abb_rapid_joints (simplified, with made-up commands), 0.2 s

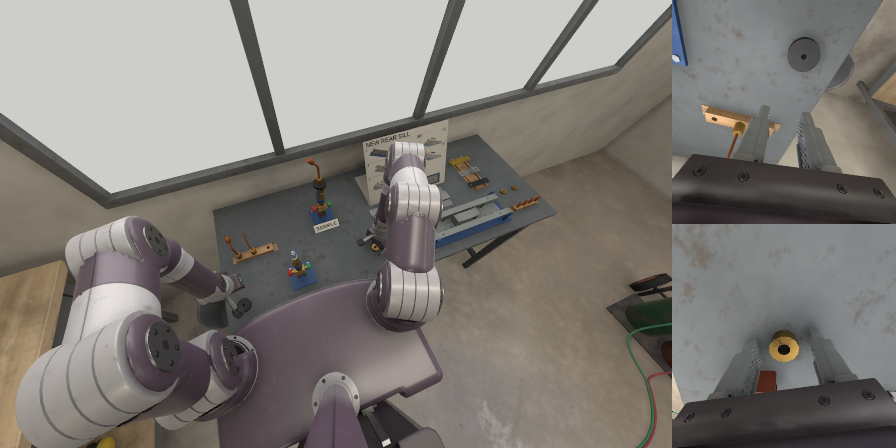R joints 27 69 21 98 1 -8 44, 331 -330 816, 0 0 -100, 95 30 0, 58. L joints 8 5 83 94 -1 -19 0, 324 224 935, 29 4 -96, -13 99 0, 34. Torso joints 867. Base. Camera 5 -25 1726, 47 -18 -86, -36 -93 0
T_ROB_R: MoveAbsJ [27.5,69.0,20.9,97.7,0.8,-7.7,44.1], v10, fine, tool0;
T_ROB_R: g_MoveTo 57.7;
T_ROB_L: MoveAbsJ [7.9,4.5,83.0,94.0,-0.8,-18.6,0.4], v10, fine, tool0;
T_ROB_L: g_MoveTo 33.7;
Set_torso [867.0];
Set_base [0.0,0.0,0.0];

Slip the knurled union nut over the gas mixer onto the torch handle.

T_ROB_R: MoveAbsJ [27.9,69.0,20.9,97.6,-3.0,-7.3,47.5], v10, fine, tool0;
T_ROB_R: g_MoveTo 17.7;
